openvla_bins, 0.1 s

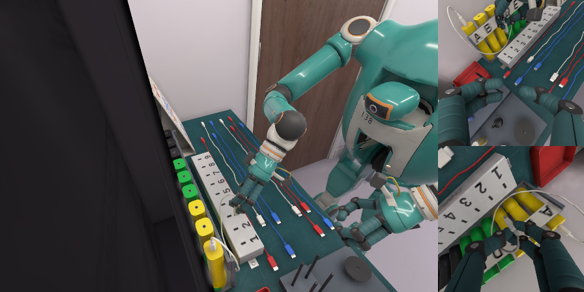R 45 147 564, -52 83 19, -4 19 -98, 0, tips 0 -5 144, 12 12 147, -12 0 144. L 258 172 486, -69 44 58, 45 -37 81, 24, tips 0 21 129, 12 -20 131, -12 -20 131. Base. Camera 633, -4 -76 -65

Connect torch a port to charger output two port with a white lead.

128 137 136 128 128 128 0 128 126 130 128 129 130 128 130 130 134 132 121 120 134 122 48 128 128 128 128 128 128 128 128 128 128 128 128
